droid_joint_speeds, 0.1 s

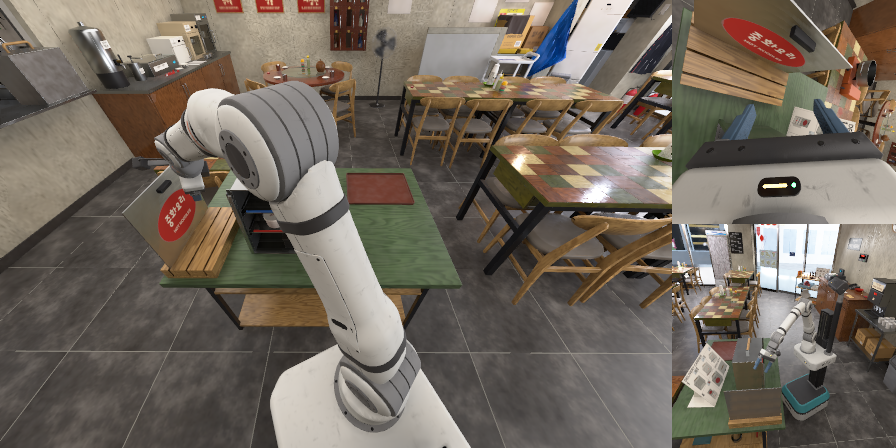R joints -25 21 93 -11 26 -60, 685 265 327, 63 20 -75, 77 -3 64, 84. Torso joints 479. Base. Head -25 45. Camera -2 116 713, 64 -30 -71, -42 -91 0

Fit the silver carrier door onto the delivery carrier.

[0.12, 0.23, -0.32, 1.11, 0.07, -0.48, 0.24, 0.000, 0.000, 0.000, 0.00, 0.00, 0.00]
